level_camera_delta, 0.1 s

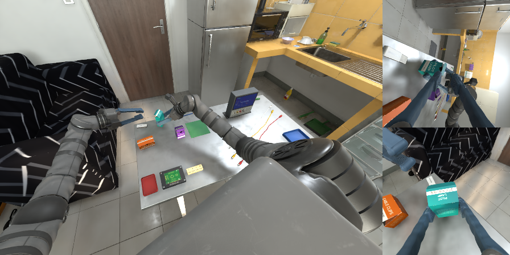R -184 579 577, -75 64 17, 22 0 97, 51. L -276 488 532, 74 30 61, 29 -95 12, 23. Camera 624, 0 75 66, 100 0 0

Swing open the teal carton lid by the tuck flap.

R501498502499468500496 L510510509500500500500
